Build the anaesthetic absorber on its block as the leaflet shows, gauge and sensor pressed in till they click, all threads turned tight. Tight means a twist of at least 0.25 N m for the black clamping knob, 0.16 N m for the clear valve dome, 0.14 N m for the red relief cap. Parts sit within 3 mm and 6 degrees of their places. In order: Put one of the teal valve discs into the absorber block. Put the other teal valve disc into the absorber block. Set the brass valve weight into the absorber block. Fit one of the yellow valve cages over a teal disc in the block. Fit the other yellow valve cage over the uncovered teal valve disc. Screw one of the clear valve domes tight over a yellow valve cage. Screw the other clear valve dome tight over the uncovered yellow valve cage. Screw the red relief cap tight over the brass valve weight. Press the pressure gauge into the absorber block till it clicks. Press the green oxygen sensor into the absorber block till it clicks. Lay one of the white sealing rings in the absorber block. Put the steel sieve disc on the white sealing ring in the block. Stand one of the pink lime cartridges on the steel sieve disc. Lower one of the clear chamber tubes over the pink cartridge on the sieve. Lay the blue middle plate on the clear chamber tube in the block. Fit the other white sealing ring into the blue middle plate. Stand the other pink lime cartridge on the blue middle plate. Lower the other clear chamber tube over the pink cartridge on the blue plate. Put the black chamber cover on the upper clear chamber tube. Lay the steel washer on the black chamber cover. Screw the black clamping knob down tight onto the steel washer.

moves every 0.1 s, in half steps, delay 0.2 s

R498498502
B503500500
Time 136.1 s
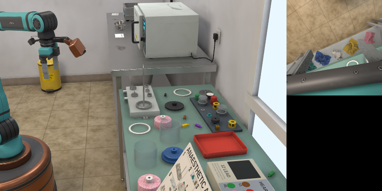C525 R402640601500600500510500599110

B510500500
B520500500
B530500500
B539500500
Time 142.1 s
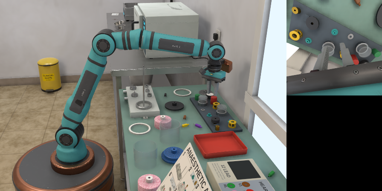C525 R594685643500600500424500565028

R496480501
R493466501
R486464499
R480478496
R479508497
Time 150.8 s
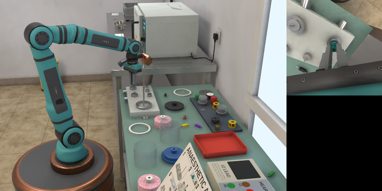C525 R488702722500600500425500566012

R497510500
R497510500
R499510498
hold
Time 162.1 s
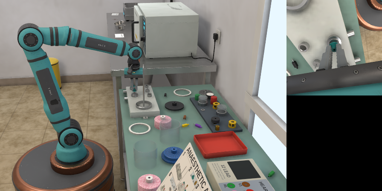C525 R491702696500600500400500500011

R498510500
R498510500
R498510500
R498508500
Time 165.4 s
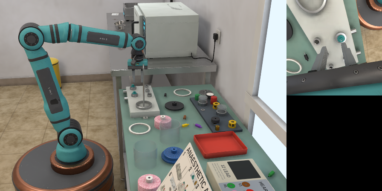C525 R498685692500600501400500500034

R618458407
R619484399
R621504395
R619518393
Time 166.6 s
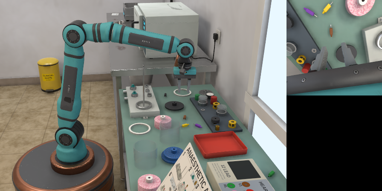C525 R560683640499600500400499501034

R611544393
R607546397
R597550407
R581554421
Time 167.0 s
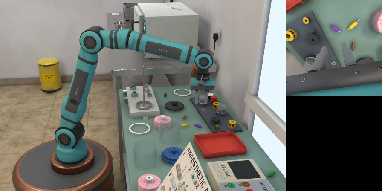C525 R577689624499600500400499501034

R561556439
R542554459
R524548478
R510536490
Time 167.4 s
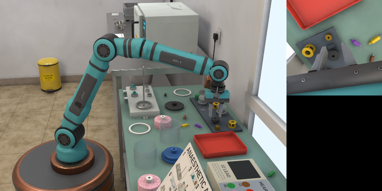C525 R594700608499600500400499501034

R502520498
hold
hold
hold
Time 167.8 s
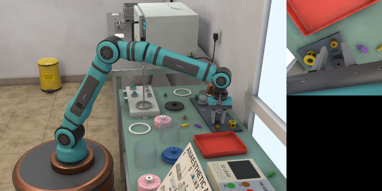C525 R596707606500600500400500501034

hold
hold
hold
R500494502
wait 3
R498518502
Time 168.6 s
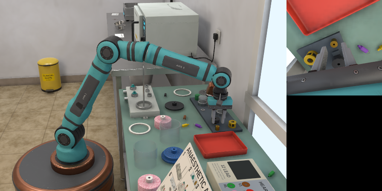C525 R596706606500600500400500501034

R498536502
R498546502
R500540502
R498524502
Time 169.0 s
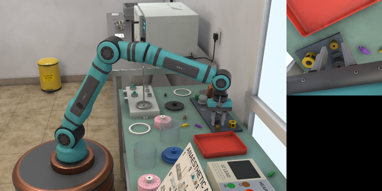C525 R596710606500600500400500501034

hold
hold
R498496500
hold
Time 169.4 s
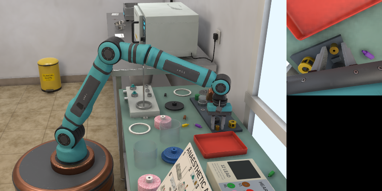C525 R596715606500600500400500501034

hold
hold
R498498502500502500482
hold
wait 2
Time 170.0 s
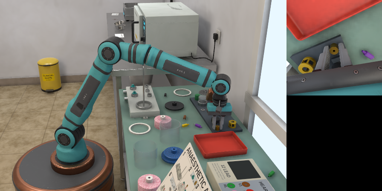C525 R596715606500600500400500501022

hold
R498498502500500500497
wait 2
R496474504
R490452510
R473432533
R451430559
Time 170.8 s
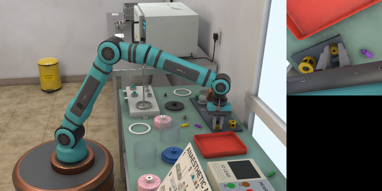C525 R596714606500600500400500502019

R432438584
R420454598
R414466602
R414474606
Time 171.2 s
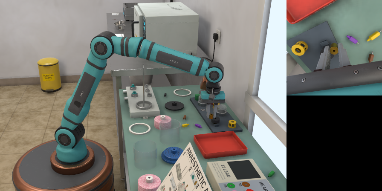C525 R587702617500600500400500502019

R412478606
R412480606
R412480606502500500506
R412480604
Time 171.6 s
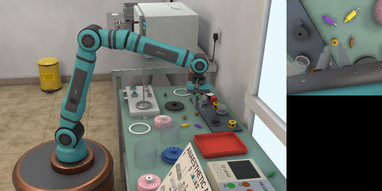C525 R574698633500600499400500502020

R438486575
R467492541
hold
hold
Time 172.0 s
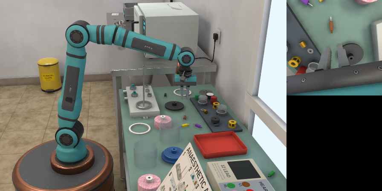C525 R560695651501600499400501502016

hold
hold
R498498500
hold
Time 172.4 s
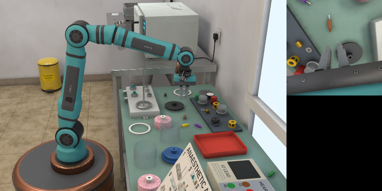C525 R559695652500600500400500502016

R498492500500500500520
R500474500
R506456500
R518448498502498500500
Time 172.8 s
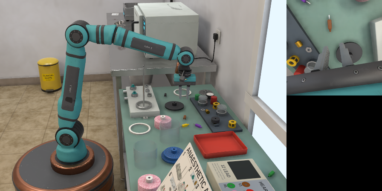C525 R559695652500600500400500502035

R536456495504496500500
R562478493508492500500
R584500491512486500500
R602522491516482500500
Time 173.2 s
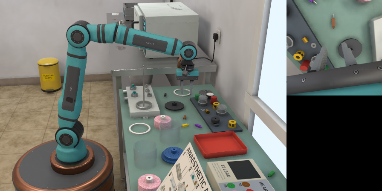C525 R563687652500600502400500501036

R606534489518482501500
R599544489518484501500
R583550492514486501500
R557558495510490499500
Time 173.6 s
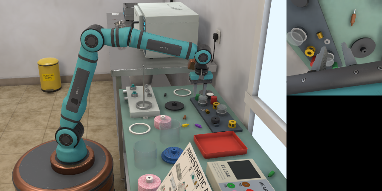C525 R581691650499599511400500490036

R533560497
R513552498502498498500
R504538499
R500520500
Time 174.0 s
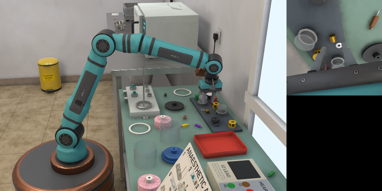C525 R591702649497598517401500485036

hold
R498500500
hold
hold
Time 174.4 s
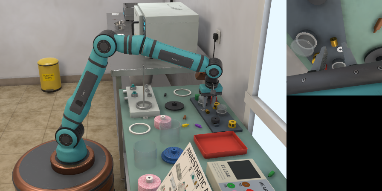C525 R591706649497598517401500484036

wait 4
R496482497504500501500
R495470495510500502500
R492470488526500505500
R489482484546500507500
R490500478565500511500
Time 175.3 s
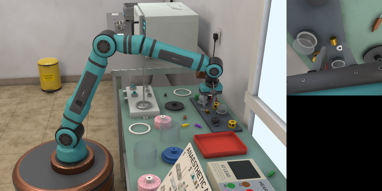C525 R591703648497598521401500485036

R495510476575500512500
R506518483577500511500
R513522489571500511500
R514526495552500507500
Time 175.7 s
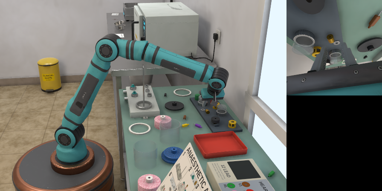C525 R590703645491583556401500485036

R509528498
R501518502
hold
hold
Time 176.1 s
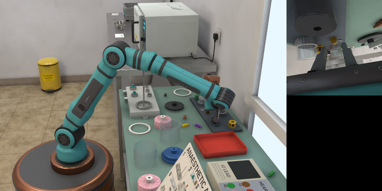C525 R592707643488563576401500485036

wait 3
R499498502
hold
hold
R497510518
R495522532500498500500
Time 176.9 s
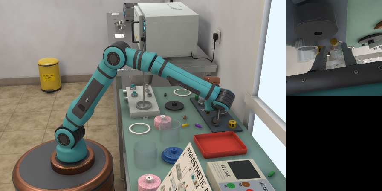C525 R592709643488563577401500485036

R495528540
R494524536
R495514524
hold
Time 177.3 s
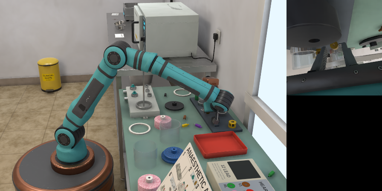C525 R592713648487563577401500484036

hold
R498498501
hold
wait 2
R499498502500500500479
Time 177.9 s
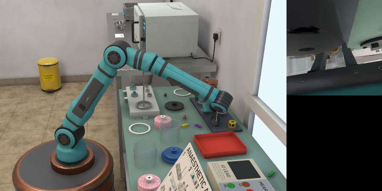C525 R591714650487563577401500484036

hold
hold
hold
hold
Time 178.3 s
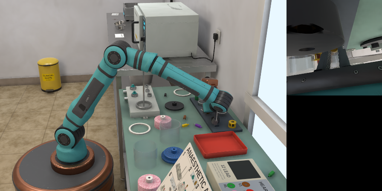C525 R591714650487563577401500484018

R498498501500500500496
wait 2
R498478501
R497456503
R486430511
R472420525496502499500
R446426548486510498500
R423442569473518498500
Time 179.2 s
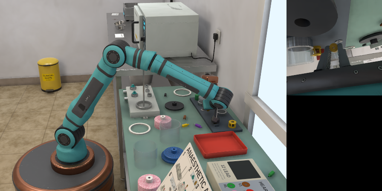C525 R591709651487563577401500484018

R407462580455530498500
R403476578441540498500
R403482576431544502500
R400484573427546505500
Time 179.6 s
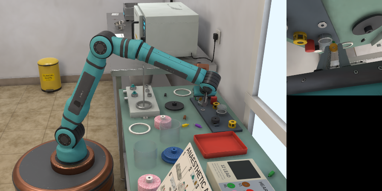C525 R581699659493571570400499491018

R399484571426548511500
R395482571427548518500
R393482572431548522500
R389482572431548528500
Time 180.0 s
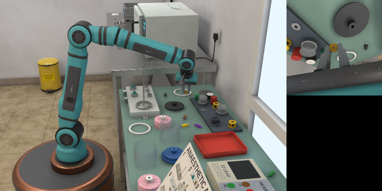C525 R562696674505595529403499522018

R387482573434550534500
R383482576437550540500
R382482578441550546500
R379482582447546546500
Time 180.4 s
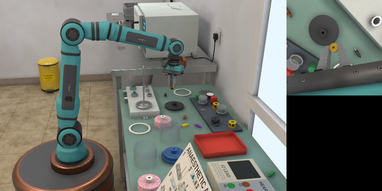C525 R542693688492599487414500551018

R385488582459538541500
R395500577472528531500
R419520561487518520500
R441538544495508511500
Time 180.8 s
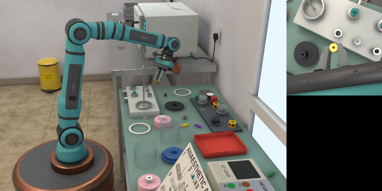C525 R522691702462584462431501572018

R469546525
R485542512
R493526503502502501500
hold
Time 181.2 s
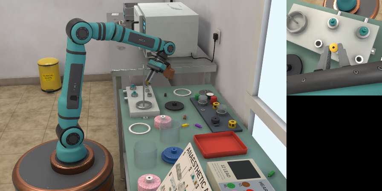C525 R511695711452578459436501577018

hold
hold
hold
hold
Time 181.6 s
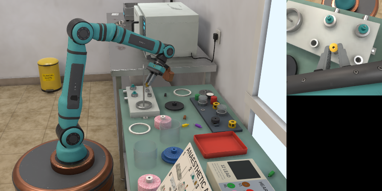C525 R510700712451578460437500578018

R499498497
R499498494
hold
hold
R498496499
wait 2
R498498499
R500502500
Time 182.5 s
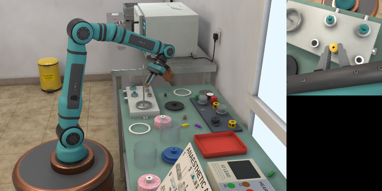C525 R510700711451578460437500578018

R500506500
R498510499
R498510499
R498508499
R498508499
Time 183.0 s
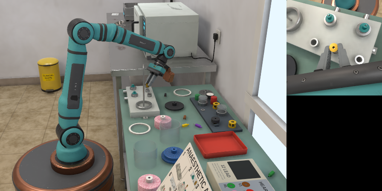C525 R510701711451578460437500578018

R498508499
R498510499
R498510499
R497508498
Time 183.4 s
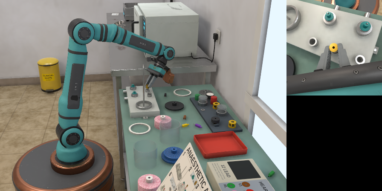C525 R510703711451578460437500578018

R497508498
R497506498
R498504499
hold
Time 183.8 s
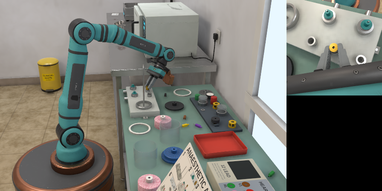C525 R510705711451578460437500578018

hold
R498498499500500500534
hold
hold
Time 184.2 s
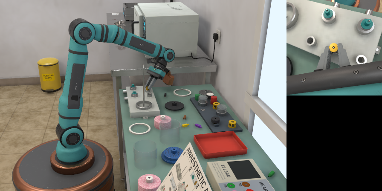C525 R510706711451578460437500578018

hold
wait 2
R498488499
R498468499
R505444496
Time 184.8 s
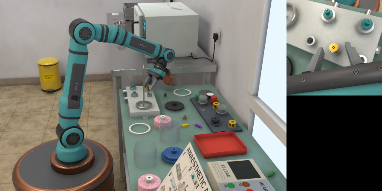C525 R510706712451577460437500578052

R518426488
R543426475502498497500
R575442458504492493500
R600462446508486491500
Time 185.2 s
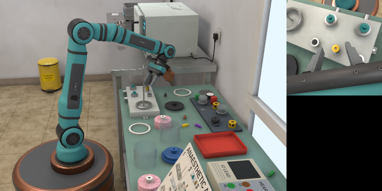C525 R511698711451578460437500578052

R618482437515478486500
R623492435518472481500
R625496437522466479500
R624498438524464478500
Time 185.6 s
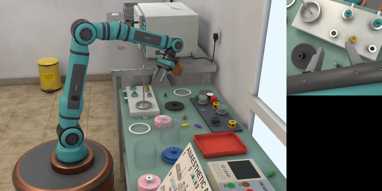C525 R527690703458582461432499573052

R625500440525464480500
R626502439525466480500
R626504440526466481500
R625506440527466483500
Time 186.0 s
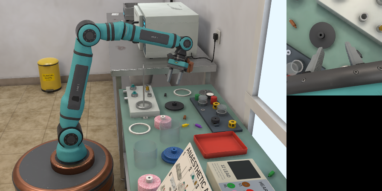C525 R547690693473590466420499560052

R624508441528464485500
R622510444529466486500
R621510443530466488500
R620512444529468491500
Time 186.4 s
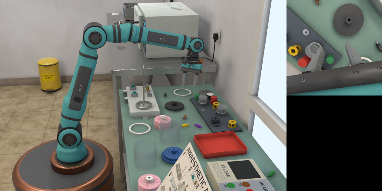C525 R572691682490597479408499539052

R616518443525474492500
R604526448517482493500
R583540458509490496500
R556546471
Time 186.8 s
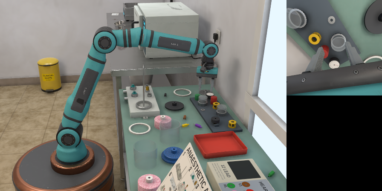C525 R593694672498600496402499520052

R530546485
R511534494
R502518498
hold
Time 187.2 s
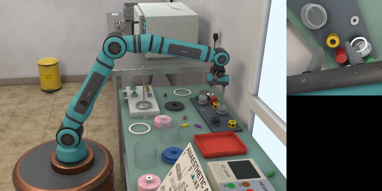C525 R605701666499600500401499516052

hold
hold
R498514498
R498532498
R498546498
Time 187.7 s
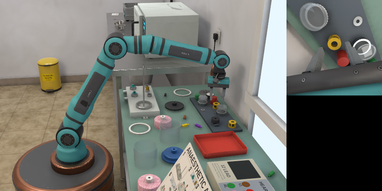C525 R606704666500600500401500516052

R498548498
R496540499
R498530500
R498516500
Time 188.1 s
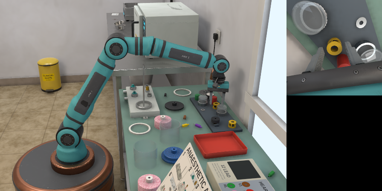C525 R606712666500600500401500516052

R498506500
hold
hold
hold
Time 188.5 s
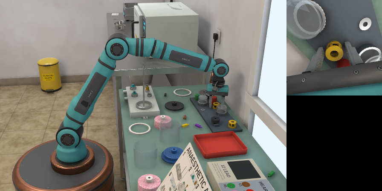C525 R606716666500600500401500516052

R500496498500500500482
hold
hold
R498498500
